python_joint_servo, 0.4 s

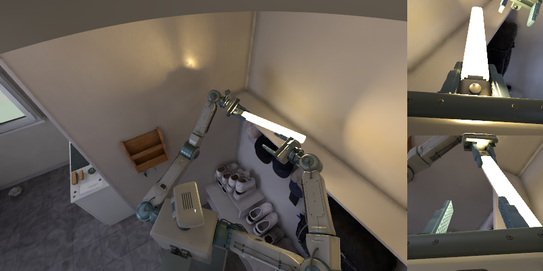R joints 24 138 103 14 47 -81, 450 -330 1763, 67 70 -26, 73 -53 44, 72. L joints 107 -19 35 -100 98 -53, 612 -188 1758, -25 -92 -31, -92 33 -22, 38. Torso joints 930. Camera -187 -228 2445, 64 24 -73, 29 -96 -6
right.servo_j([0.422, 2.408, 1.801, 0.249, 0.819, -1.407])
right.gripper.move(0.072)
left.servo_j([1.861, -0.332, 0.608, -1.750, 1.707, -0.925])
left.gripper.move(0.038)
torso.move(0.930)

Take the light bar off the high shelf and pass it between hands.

right.servo_j([0.420, 2.408, 1.800, 0.249, 0.819, -1.408])
left.servo_j([1.975, -0.338, 0.580, -1.850, 1.857, -1.089])
left.gripper.move(0.027)
